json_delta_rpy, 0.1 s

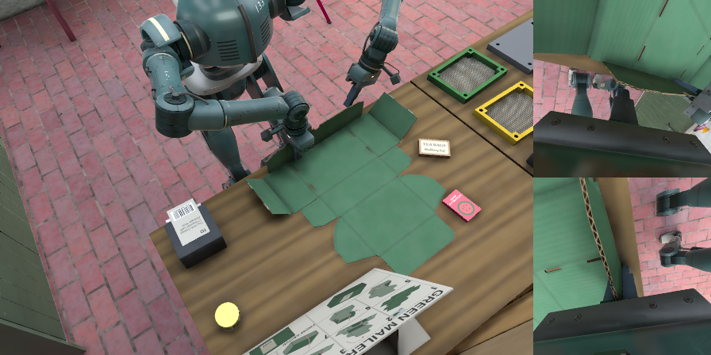R 414 -45 15, 0 0 -100, -100 2 0, 5. L 382 181 54, -2 -51 -86, 16 -85 50, 0. Base. Camera 970 -435 957, -49 24 -84, 57 82 -9

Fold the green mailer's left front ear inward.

{"right": {"grip": 0.06}, "left": {"position": {"x": 9.4, "y": 3.9, "z": 0.3}}}
